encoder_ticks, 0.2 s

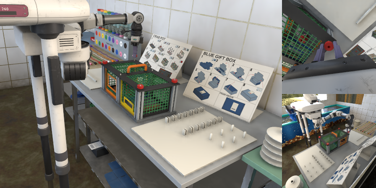R joints -75 110 86 87 70 95 -155, 716 264 1008, 0 0 -100, 63 78 0, 28. Torso joints 584. Base. Camera -86 -980 1405, 52 75 -41, 83 -55 6
1194,3305,3030,3043,2843,3123,285,28,584,0,0,2048

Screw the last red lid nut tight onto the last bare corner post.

1192,3297,3038,3052,2850,3113,282,0,584,0,0,2048
